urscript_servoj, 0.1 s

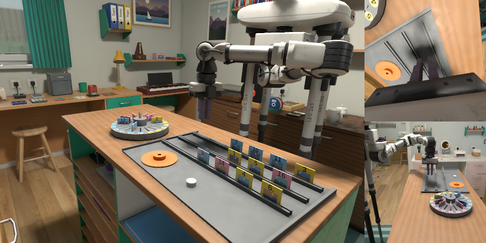R joints -49 102 81 127 75 90 37, 602 -107 112, 1 -1 -100, -90 44 -1, 14. Torso joints 624. Base. Camera 1288 346 336, -74 -60 -29, -63 77 2
servoj([-0.8526, 1.7782, 1.4054, 2.2115, 1.3139, 1.5676, 0.6467])
rq_move(223)
set_torso([0.624])
set_base([0.000, 0.000, 0.0000])

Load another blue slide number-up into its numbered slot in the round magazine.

servoj([-1.0235, 1.7640, 1.3928, 2.2440, 1.3166, 1.5777, 0.6616])
set_base([0.000, 0.000, 0.0001])
